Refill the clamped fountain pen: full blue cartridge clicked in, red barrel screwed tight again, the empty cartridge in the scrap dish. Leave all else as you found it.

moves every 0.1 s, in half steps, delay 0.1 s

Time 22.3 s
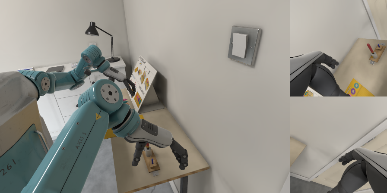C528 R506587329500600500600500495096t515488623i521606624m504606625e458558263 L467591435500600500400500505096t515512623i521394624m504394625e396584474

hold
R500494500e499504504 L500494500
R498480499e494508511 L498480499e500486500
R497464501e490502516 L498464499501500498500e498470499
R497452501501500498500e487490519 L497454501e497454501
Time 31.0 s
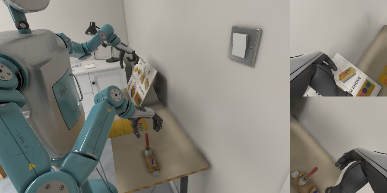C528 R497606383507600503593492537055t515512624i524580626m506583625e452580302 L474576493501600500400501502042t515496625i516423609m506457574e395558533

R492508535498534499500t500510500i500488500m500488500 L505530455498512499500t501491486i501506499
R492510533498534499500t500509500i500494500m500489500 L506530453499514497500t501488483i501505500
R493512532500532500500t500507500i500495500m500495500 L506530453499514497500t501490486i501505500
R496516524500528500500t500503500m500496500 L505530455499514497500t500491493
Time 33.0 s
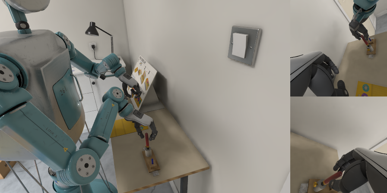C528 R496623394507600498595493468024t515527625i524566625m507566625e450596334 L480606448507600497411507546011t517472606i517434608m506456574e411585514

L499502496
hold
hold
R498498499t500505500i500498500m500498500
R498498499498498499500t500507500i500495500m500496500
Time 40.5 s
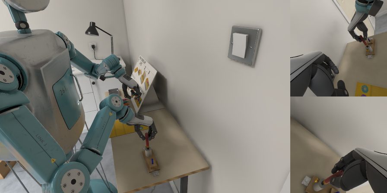C528 R496624394507600501597493523008t516534624i524556626m506558625e447593319 L479607447507600497412507546011t517472606i517434608m506456574e412586513

R501500496501382503500t500510497i499496498m500494498
R503498497503394503500i499496498
R503498497504408501500i499495498m500494498
R505498498502412501500t500508498
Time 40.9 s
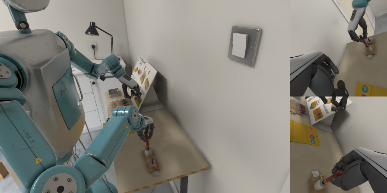C528 R495624394503600505547494588005t516537624i524555625m506557625e456576302 L479607447507600497412507546011t517472606i517434608m506456574e412586513

R504498499502412501500
R504498499502410501500
R504498501499400502500
R504498501499388502500
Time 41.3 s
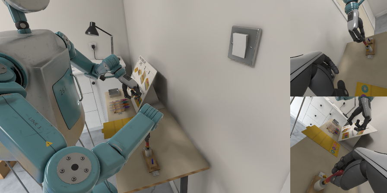C528 R496624393499600507484493598005t516537624i524556625m507557625e465569307 L479607447507600497412507546011t517472606i517434608m506456574e412586513

R503498503502382501500
R503496503502382501500
R502496505500382500500
R501498504498380499500
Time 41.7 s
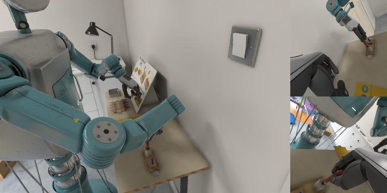C528 R496624393494600505422492562005t516537624i524556625m507557625e476566330 L479607447507600497412507546011t517472606i517434608m506456574e412586513

R500496506498380499500e511460625
R500496506498382499500e505458606
R501496504498416499500
R499496502497464501500
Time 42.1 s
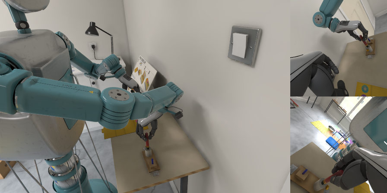C528 R496624394493600499405493470005t517536624i524556625m507557625e479559355 L480607447507600497412507546011t517472606i517434608m506456574e412586513

R499496502498490499500
R499496502498498499500t499507498i499496499
Rt499504498i499498499m499496498
Rt499502499i500499499m500498499
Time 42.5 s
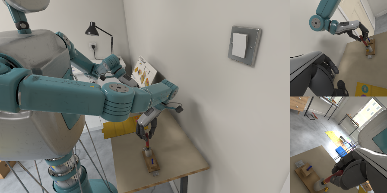C528 R496624394493600497411492454005t517536624i524556625m507557625e479558358 L480607447507600497412507546011t517472606i517434608m506456574e412586513

Rt500501500i500500499m500501500
R499498502500506500500t500499500i500501500
R500498500500514500500t500499500i500502500m500502500
R501500498500540500500t500498500i500502500m500502500
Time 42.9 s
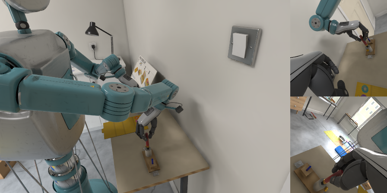C528 R496624394493600497410492458008t517535624i525557625m507558626e479558358 L479607447507600497412507546011t517472606i517434608m506456574e412586513

R501500498500574500500t500496500i500504500m500504500
R501502498500598500500t499495500i500506500m500505500e505516415
R501500496498610499500i499506500
R499500496500616500500t499498500i499503500
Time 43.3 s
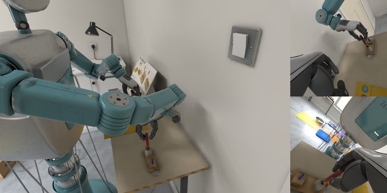C528 R496624394493600501401493514017t516531624i525562625m507563625e480560347 L479607447507600497412507546011t517472606i517434608m506456574e412586513

R498500495500618500500e472522363 L500500500
R498500495500618500500
R497500497500618500500
R496500499503608499500
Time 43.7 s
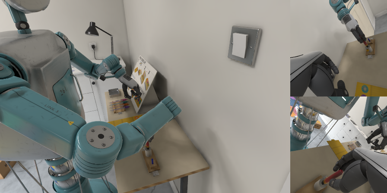C528 R496624393496600505448494585020t516529624i524564625m507564626e474565320 L480607447507600497412507546011t517472606i517434608m506456574e412586513

R496502499503596499500
R496502501502588501500e459512447
R495500502502586501500e445548470
R495500502500590500500e436572490
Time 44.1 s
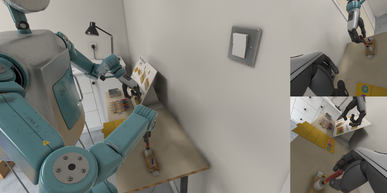C528 R496624393501600507516493599020t516529624i524564625m507564626e464566303 L480607447507600497412507546011t517472606i517434608m506456574e412586513

R497500501498596499500
R501500503499608497500
R501500503501616498500
R501500503501620498500
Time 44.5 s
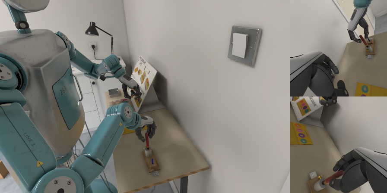C528 R495624394504600504571494570020t516529624i524564625m507564626e452582305 L479607447507600497412507546011t517472606i517434608m506456574e412586513

R499500502498620499500
R499500502498620499500
R497500503496596499500
R495502502496550501500
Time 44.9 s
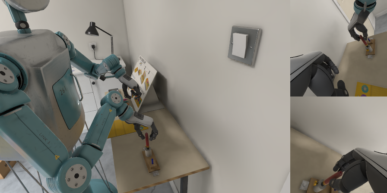C528 R496623394507600500598493480020t516529624i524564625m507564626e445597329 L480607447507600497412507546011t517472606i517434608m506456574e412586513

hold
hold
hold
R499500502t500505500i500496500m500494500
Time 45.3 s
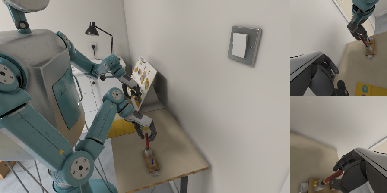C528 R495624394507600498594493467020t516529624i524564625m507564626e444599337 L480607447507600497412507546011t517472606i517434608m506456574e412586513

R499500502500498500500
R500500500500496500500t500505500i500496500m500494500
R500500500500494500500t500504500i500496500m500494499e508496490
R500500500500490500500t499504500i500496500m500494499
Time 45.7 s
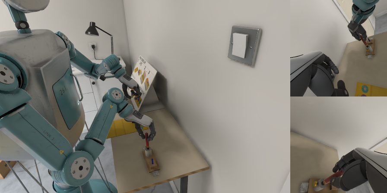C528 R495624394507600498595493469010t516534624i524560625m507559626e444599337 L479607447507600497412507546011t517472606i517434608m506456574e412586513

R500500500500482500500t499500500i500496500m500499499
R498500499500454500500i500496500
R499500497499422502500t500502499i500499500m500498499
R501500498499400502500t500506499m499495499e521454387
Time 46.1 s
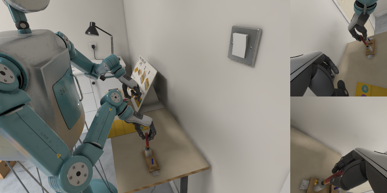C528 R495624394507600499600492495008t515534625i524557626m507558625e445597330 L480607447507600497412507546011t517472606i517434608m506456574e412586513

R501500498502388501500t501510497i499497498m499494498
R499500497501382503500t501512497i499495498m499494498
R501500498501384503500
R503500499503396503500t500510497
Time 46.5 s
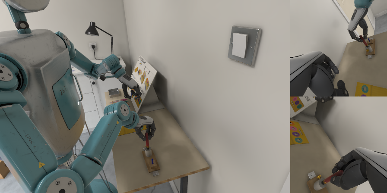C528 R495624393505600503571494571005t516537624i524557625m506556626e451585308 L480607447507600497412507546011t517472606i517434608m506456574e412586513

R503500499503408503500m500494497
R503500499502412501500
R503500499502410501500
R502498501501408503500
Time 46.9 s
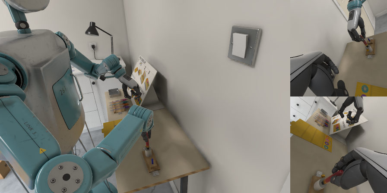C528 R496624393502600506517494598005t516537624i524557625m506556625e461571303 L479607447507600497412507546011t517472606i517434608m506456574e412586513

R501498503501400503500
R501498503502390501500
R501498503502384501500
R501498504500382500500
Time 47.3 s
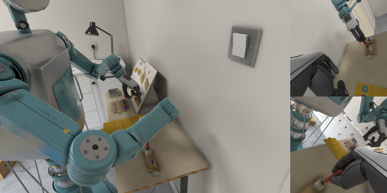C528 R496624393495600506437493578005t516537624i524557625m506556625e471568317 L480607447507600497412507546011t517472606i517434608m506456574e412586513

R501498504500382500500
R501498504498382499500t498510497
R498498506498382499500e513458619
R499498504498382499500
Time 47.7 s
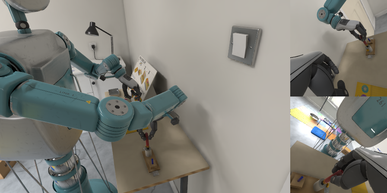C528 R496624394492600500400492501005t516536625i524557625m506555625e478563345 L480607447507600497412507546011t517472606i517434608m506456574e412586513

R499498502498416499500
R499498502498464499500
hold
R500498500501498498500
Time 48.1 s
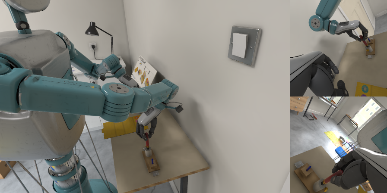C528 R496624394493600496411492455005t515537625i524557625m506555625e479559359 L480607447507600497412507546011t517472606i517434608m506456574e412586513

hold
hold
hold
hold
Re501492503
